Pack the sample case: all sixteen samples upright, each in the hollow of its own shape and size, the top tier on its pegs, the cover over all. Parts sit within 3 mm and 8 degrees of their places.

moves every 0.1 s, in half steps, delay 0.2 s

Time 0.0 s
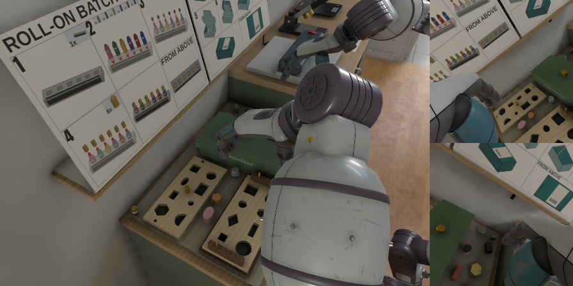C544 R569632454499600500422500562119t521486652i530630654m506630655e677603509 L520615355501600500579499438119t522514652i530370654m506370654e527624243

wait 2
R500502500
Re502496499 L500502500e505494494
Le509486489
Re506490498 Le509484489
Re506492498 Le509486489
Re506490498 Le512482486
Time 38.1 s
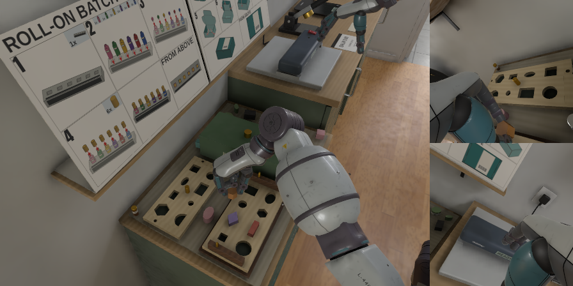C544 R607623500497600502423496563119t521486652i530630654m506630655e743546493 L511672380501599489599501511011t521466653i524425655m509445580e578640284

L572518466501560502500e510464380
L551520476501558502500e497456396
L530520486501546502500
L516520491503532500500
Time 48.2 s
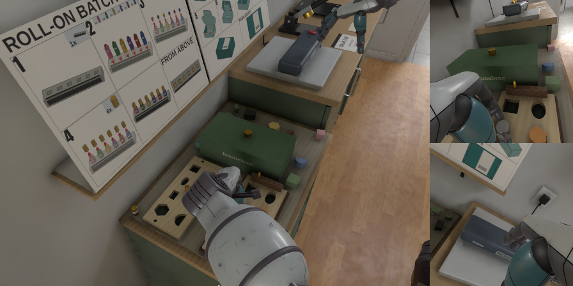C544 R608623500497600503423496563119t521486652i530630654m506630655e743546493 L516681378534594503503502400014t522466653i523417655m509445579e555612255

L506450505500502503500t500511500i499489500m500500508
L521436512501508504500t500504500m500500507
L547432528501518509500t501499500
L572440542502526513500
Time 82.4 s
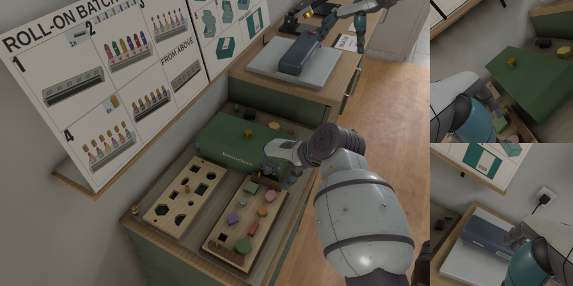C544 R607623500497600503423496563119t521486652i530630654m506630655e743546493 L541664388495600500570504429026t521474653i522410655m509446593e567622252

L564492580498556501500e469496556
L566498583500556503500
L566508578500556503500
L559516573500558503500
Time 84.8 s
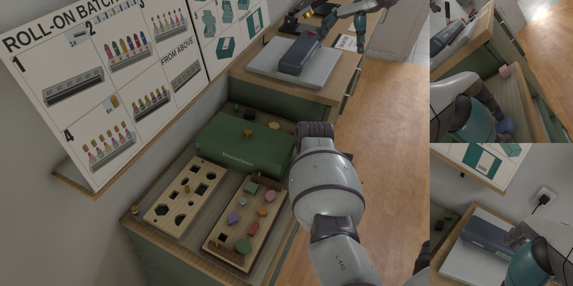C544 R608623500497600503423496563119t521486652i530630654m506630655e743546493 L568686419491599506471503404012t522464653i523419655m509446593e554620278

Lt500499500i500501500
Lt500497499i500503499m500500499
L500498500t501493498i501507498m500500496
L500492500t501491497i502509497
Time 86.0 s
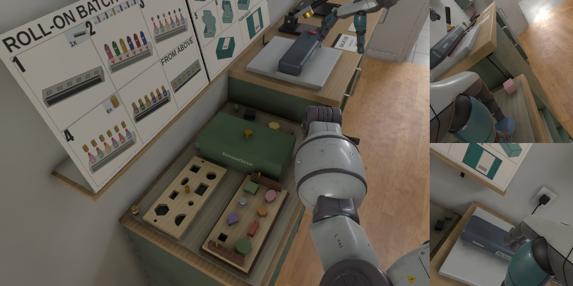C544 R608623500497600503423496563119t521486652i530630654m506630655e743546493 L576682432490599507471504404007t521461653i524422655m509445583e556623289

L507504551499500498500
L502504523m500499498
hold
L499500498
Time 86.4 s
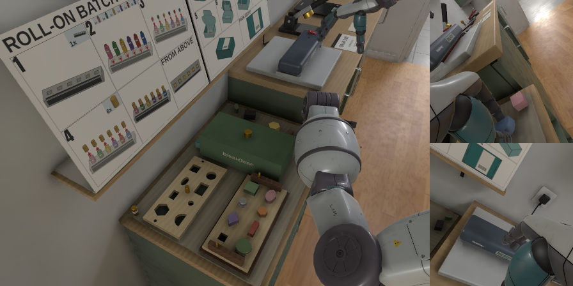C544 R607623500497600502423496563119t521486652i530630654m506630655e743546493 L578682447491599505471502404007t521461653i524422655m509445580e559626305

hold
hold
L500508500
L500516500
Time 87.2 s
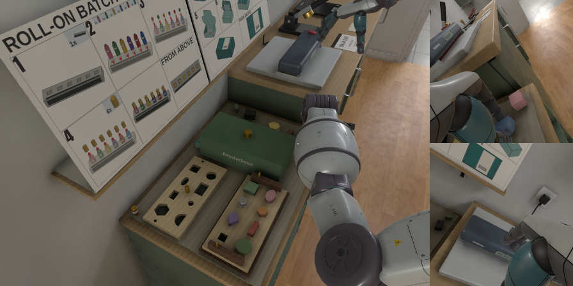C544 R608623500497600503423496563119t521486652i530630654m506630655e743546493 L578685447491599506471503404007t521461653i524422655m509444578e560627306

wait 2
Lt501493498i501507498
L500502500t500498499i500502499
Lt500501500i500499500
hold
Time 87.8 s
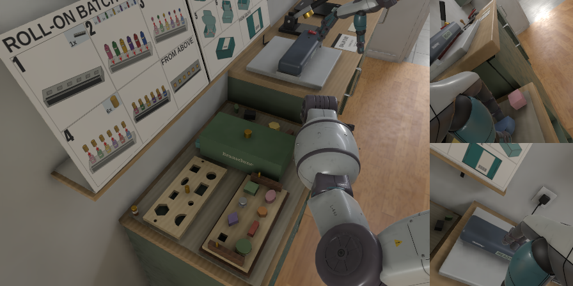C544 R608623500497600503423496563119t521486652i530630654m506630655e743546493 L578685447491599506471503404007t521461653i524422655m509444578e560627306

Lt500501500i500499500
Li500499500
Lt500503500i499497500
Lt500506500i499495500m500501504
Lm500501507
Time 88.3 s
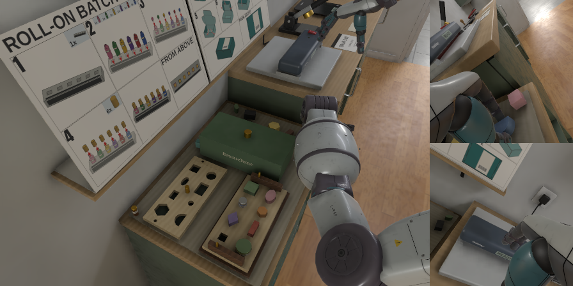C544 R608623500497600503423496563119t521486652i530630654m506630655e743546493 L578686447491599506471503404010t521463653i523420655m509444578e560627306

Lm500500507
Lm500500504
Lm500502505
Lm500502505
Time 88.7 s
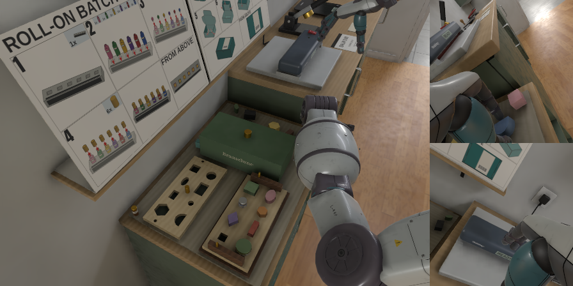C544 R608623500497600503423496563119t521486652i530630654m506630655e743546493 L578686447491599506471503404018t521468653i523415655m509445585e560627306

hold
Lm500500503
Lm500499502
hold
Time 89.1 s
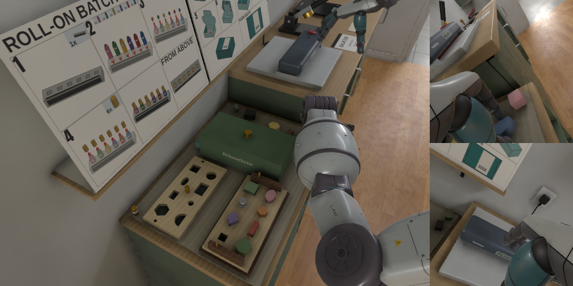C544 R608623500497600503423496563119t521486652i530630654m506630655e743546493 L578686447491599506471503404017t521469653i522415655m509447591e560627306

Lt501502500i500498500m500499502
L500488500t500505500i499495500
L500474500t500508500i499492499
L497454500t500510500i499490499
L496438498t500511500i499489500
L488418496t500512500i499489500e467470502
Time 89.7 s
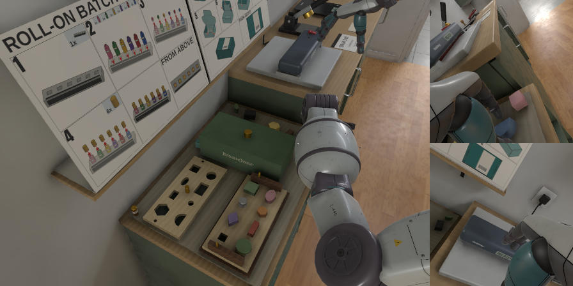C544 R607623500497600503423496563119t521486652i530630654m506630655e743546493 L578683447491599506471503404025t521473653i522410655m509446593e559627306

L481404494499502498500t500512500i500489500
L464402491499504498500t500512500i500489500
L451410486498506497500t500510500i500490500
L436434482497508495500i500494500
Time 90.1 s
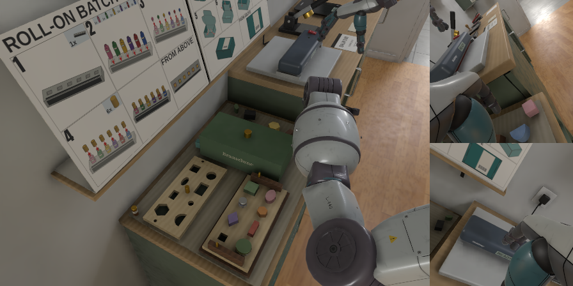C544 R608623500497600502423496563119t521486652i530630654m506630655e743546493 L576668446490599506470503405046t521487653i521396654m509446593e554621306

L422458480495510496500t500503500
L412496477495510496500
L407522476497510495500
L404538475495510493500
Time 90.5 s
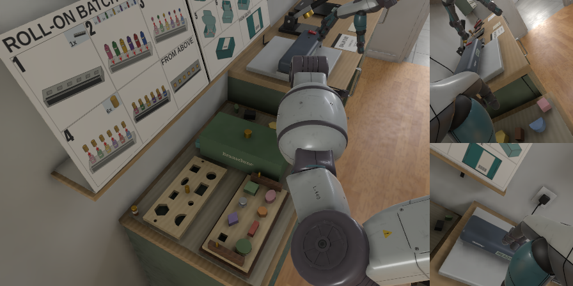C544 R608623500497600503423496563119t521486652i530630654m506630655e743546493 L564653443493600505466502406060t521497653i521387654m509446593e545612304

L404534475495512496500
L405516474495512496500
L410492473495510496500
L415470477496508498500
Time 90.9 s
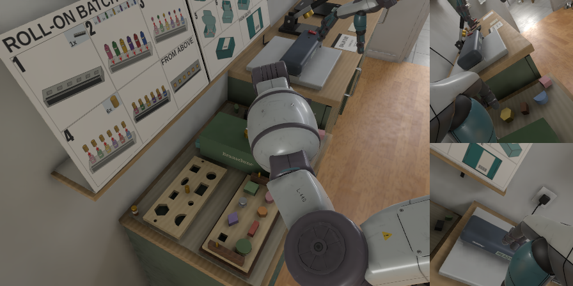C544 R607623500497600503423496563119t521486652i530630654m506630655e743546493 L545659438496600502458501409060t521497653i521387654m509446593e542608301

L427468481496508498500
L449486487
L473508493499502498500
L490514497
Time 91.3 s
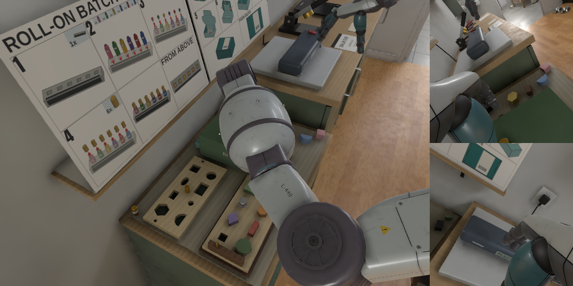C544 R607622500497600503423496563119t521486652i530630654m506630655e743546493 L527655433499600500452499412060t521497653i521387654m509446593e538602302

hold
L500498500498500501500
hold
hold
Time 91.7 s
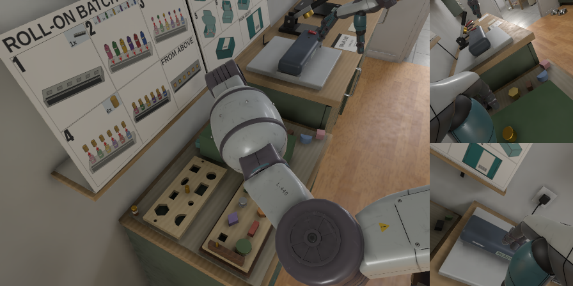C544 R607623500497600503423496563119t521486652i530630654m506630655e743546493 L524656432500600500451500413060t521497653i521387654m509446593e538602302

hold
Lt500506500i501492498m499498505
Lt499520497i503477492m498483528
Lt499533489i506467486m497443546
Lt502538479i508463479m498412534
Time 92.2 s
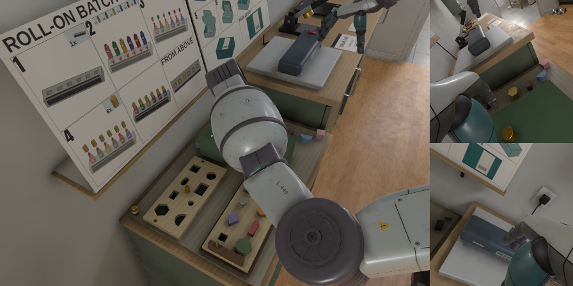C544 R607623500497600503423496563119t521486652i530630654m506630655e743546493 L524656432500600499451499413063t521499653i521385654m509446594e538602302

Lt500526483m499419511
Lt500516486i503487490
Lt500511490m500478492
Lm500489495
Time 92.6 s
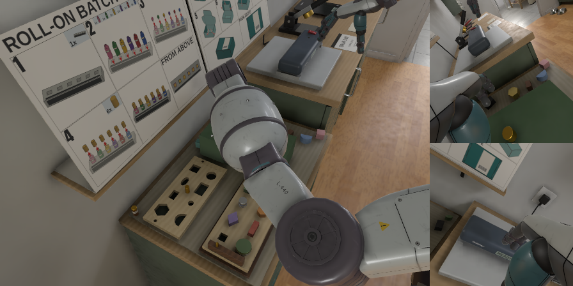C544 R608623500497600503423496563119t521486652i530630654m506630655e743546493 L524656432499600499451499413119t521533640i529344634m506363640e538602302

hold
L500504500t500498501i500502502m500501502
L500526500t500495504i500505505m500505505
L500552500t500495504i500505505m500506505
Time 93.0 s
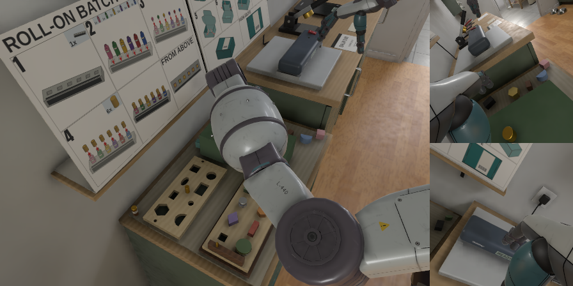C544 R608623500497600503423496563119t521486652i530630654m506630655e743546493 L524656432499600499451499413119t521544630i530340631m506340632e538602302

L502564499500502500500t500495504i500506505m500506505
L500558500t500496505i500506505m500505505
L499544498t500496505i500505505m500505505
L500532497t500496504i500505504m500505504
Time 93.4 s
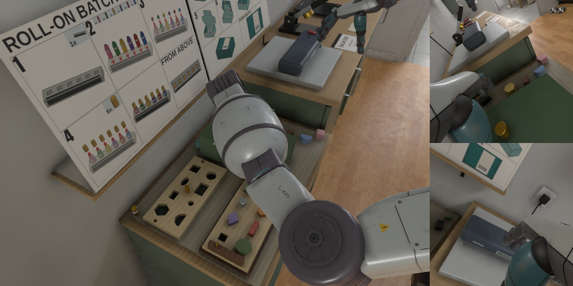C544 R608623500497600502423496563119t521486652i530630654m506630655e743546493 L524664432500600499451499413119t521539634i530346636m506346638e540605303

L502516499t500496502i500505504m500506504
Lt500497502i500506504m500506504
Li500505504m500505504
Lt500499501i500505504m500505504
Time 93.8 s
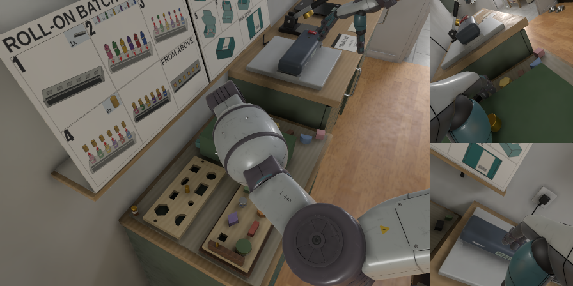C544 R607623500497600503423496563119t521486652i530630654m506630655e743546493 L524671431500600499450499413119t521534640i530352642m506353644e542608304

L500502500t500499500i500504503m500505503
Lt500497501i500505504m500505504
Lt500496502i500506503m500505503
Lt500495503i500501500m500505503
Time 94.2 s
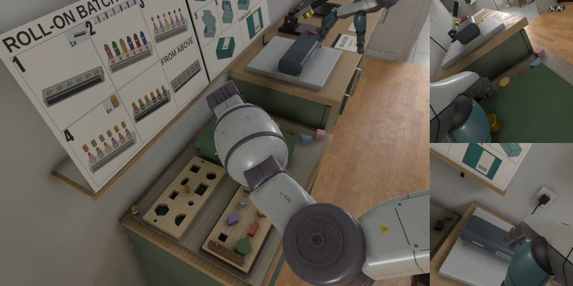C544 R608623500497600503423496563119t521486652i530630654m506630655e743546493 L524671432499600499451499413119t521531642i530359647m506360649e542608304

Lt500495503m500501500
Lt500496503
Lt500496503
Lt500499500i500501501m500502501
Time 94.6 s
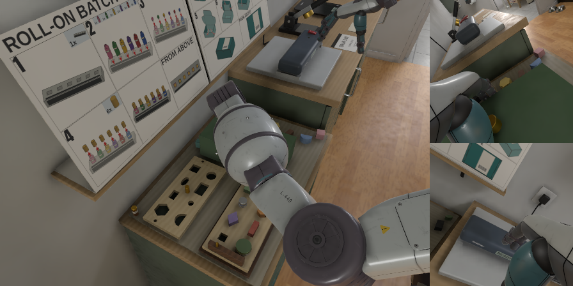C544 R608623500497600502423496563119t521486652i530630654m506630655e743546493 L524671432499600499450499413119t521526645i530361648m506363651e542608304

Lt500494501i500506502m500505501
Lt500488503i500510503m500508501
Lt500486504i500511503m500508501
Lt500487504i500510504m500509502
L500498500
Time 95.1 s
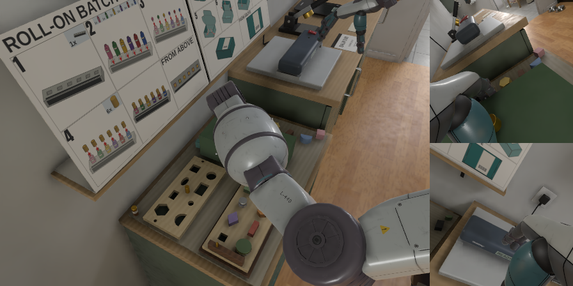C544 R608623500497600502423496563119t521486652i530630654m506630655e743546493 L524671432499600499450499413119t521521647i530363648m506363651e542608304

L500490500
L501482502
L506470498e490486490
L519464492500498500500
L540468481t498490503
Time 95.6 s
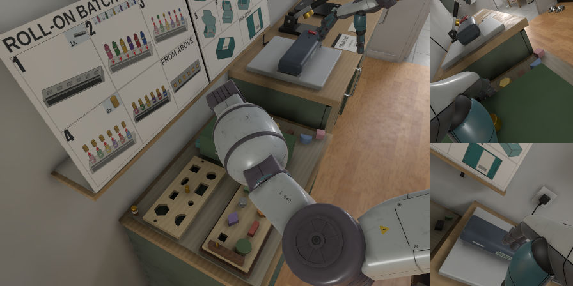C544 R607623500497600502423496563119t521486652i530630654m506630655e743546493 L524670432499600499451499413119t522520648i530361648m506363651e542607304

L561480472500498500500
L570496467502496499500
L564506469
L547518479499498498500
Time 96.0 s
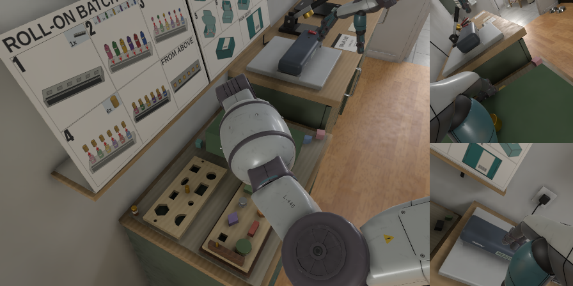C544 R607623500497600502423496563119t521486652i530630654m506630655e743546493 L531664428499600499452499413119t522521647i530362648m506363651e541606297

L525522490
L510516497
hold
hold
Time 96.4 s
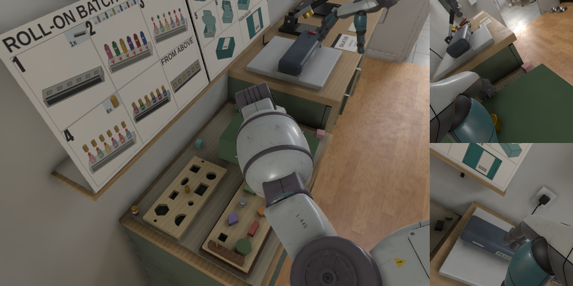C544 R608622500496600503423496563119t521486652i530630654m506630655e743546493 L541667424499600499453499411119t522521647i530362648m506363651e543609291

hold
L502506499499502498500
L500512497498502497500
L500514497
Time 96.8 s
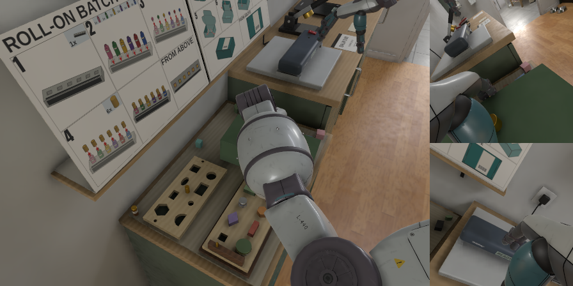C544 R607622500497600503423496563119t521486652i530630654m506630655e743546493 L541668423500600499453499412119t522521647i530362648m506363651e543609291

L499510498t497489502
hold
hold
hold
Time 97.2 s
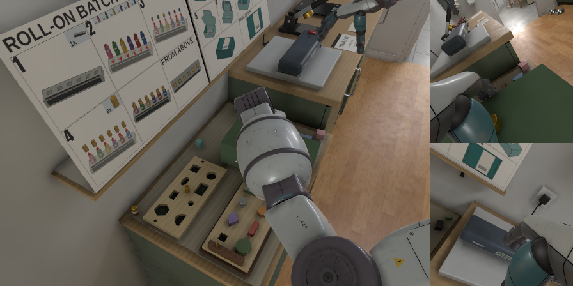C544 R607623500497600502423496563119t521486652i530630654m506630655e743546493 L541671423501600498453499412119t522521647i530362648m506363651e544610291

L500502500t499495501i500506502m500505501
L500504500t500501500i500501500m500501500
Li500500499m500500499
Lt500501499i500500499m500500499
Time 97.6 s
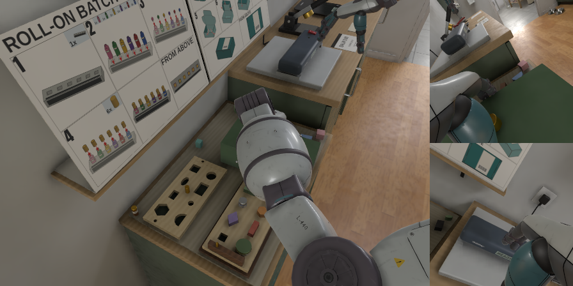C544 R607623500497600503423496563119t521486652i530630654m506630655e743546493 L541671423501600498453499412119t521520647i530361648m506362651e544610291

Lt500500499i500499499m500499499
Lt498501499
Lt500505497i500495497m500495497
Lt500507495i500494496m500493494
Lt500506496i500496497m500494495
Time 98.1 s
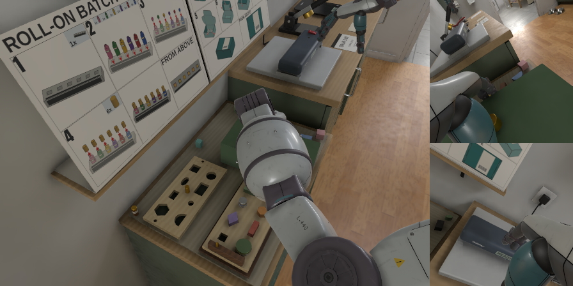C544 R607623500497600503423496563119t521486652i530630654m506630655e743546493 L541671423501600498453499412119t521523646i530359646m506361650e544610291

L500500500t500502499i500499500m500498498
L500490500
L500478500i500501501
L500476500e490486497
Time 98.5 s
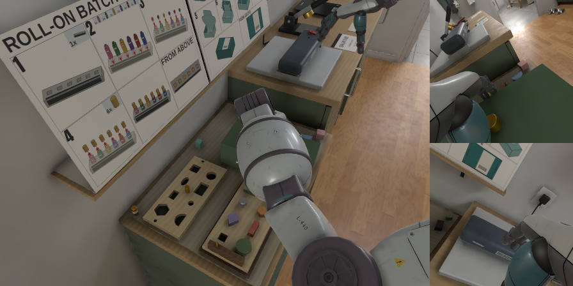C544 R608623500497600502423496563119t521486652i530630654m506630655e743546493 L542671423501600498453499412119t521529642i530354643m506354645e544610291

L500480500
L500462500
L501442502
L500442500
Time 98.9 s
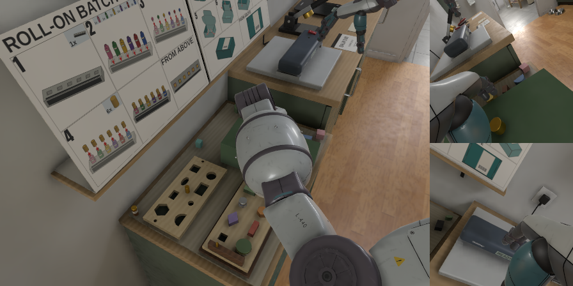C544 R608623500497600503423496563119t521486652i530630654m506630655e743546493 L541667423501600498453498412119t521529643i530355644m506355645e542608291

L502462499
L500482500
hold
hold
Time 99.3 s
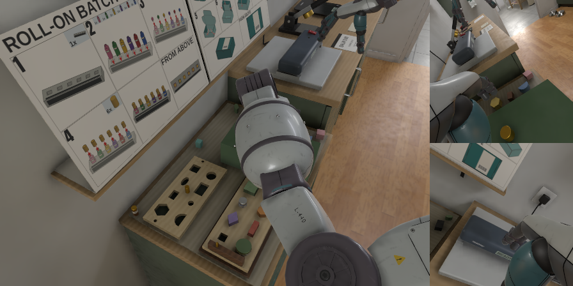C544 R608623500497600502423496563119t521486652i530630654m506630655e743546493 L542657423501600498453499412119t521529643i530355644m506355645e540605290

hold
hold
Lt501498501i499502502m500509502
Lt501494504i496507505m500540500
Lt503490507i493513507m501577476
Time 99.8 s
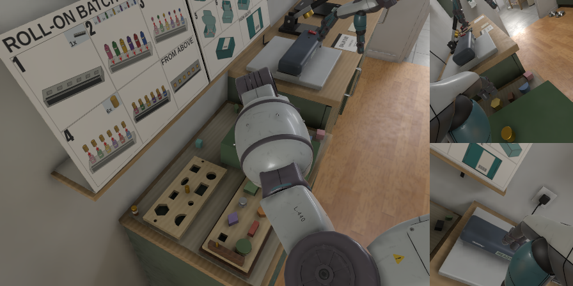C544 R608623500497600503423496563119t521486652i530630654m506630655e743546493 L542656423501600498453498412119t521529643i530355644m506355645e540605291

Lt499486508i493514507m503575452
Lt501490505i496509504m503545452
Lt499494503
Lm500503490
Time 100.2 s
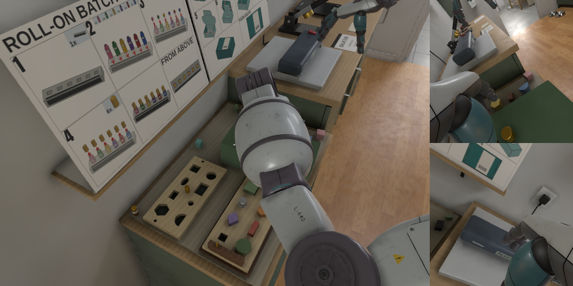C544 R607623500497600503423496563119t521486652i530630654m506630655e743546493 L542656423501600498453498412094t522517651i522368652m508439612e540605291

Lm500501496
hold
hold
hold
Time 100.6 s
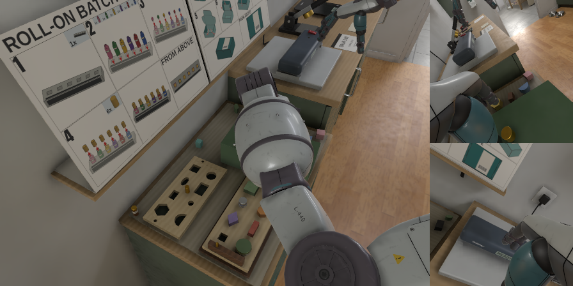C544 R608623500497600503423496563119t521486652i530630654m506630655e743546493 L542656423501600498453498412083t522514652i522375654m508445593e540605291

hold
hold
hold
hold
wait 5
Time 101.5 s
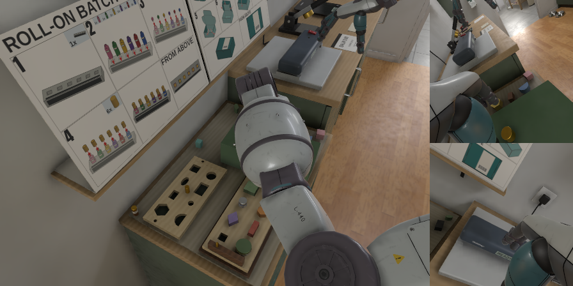C544 R608623500497600503423496563119t521486652i530630654m506630655e743546493 L542656423501600498453498412083t522513652i522375654m508445593e540605291

Lt500501500
hold
hold
hold
L487504502501500502500t500499500i499501500
